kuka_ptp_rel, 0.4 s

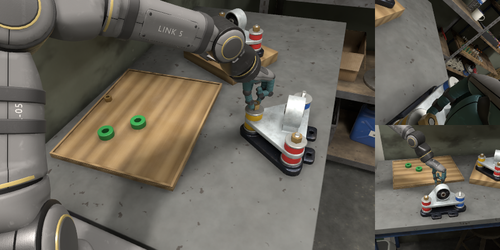R joints -34 36 -60 102 37 26 -2, 547 -148 98, 1 0 -100, 79 -61 0, 6, tips 9 25 105, 17 50 106, 6 37 58. Torso joints 531. Base. Camera 12 -246 516, 66 34 -67, 41 -91 -6

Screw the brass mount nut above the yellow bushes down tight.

GRIP(5.7)
SET_thumb({thumb_x -1.3, thumb_y -15.1, thumb_z 4.0})
SET_index({index_x -3.4, index_y 14.6, index_z 4.2})
